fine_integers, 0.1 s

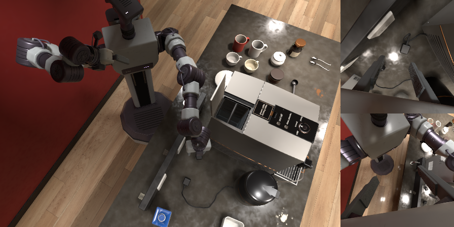R 292 -94 505, -30 43 -85, 34 88 33, 104. L 673 167 146, 5 -2 -100, 18 98 -1, 62. Camera 905 -29 1268, -39 11 -91, 29 96 -1
29221,-9424,50517,-3938,-26756,-5587,10399,67313,16724,14556,2733,30784,-232,6215

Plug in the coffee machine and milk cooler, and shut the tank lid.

29203,-9375,48302,-3938,-26754,-5588,10400,67299,16744,12214,2736,30771,-235,6215
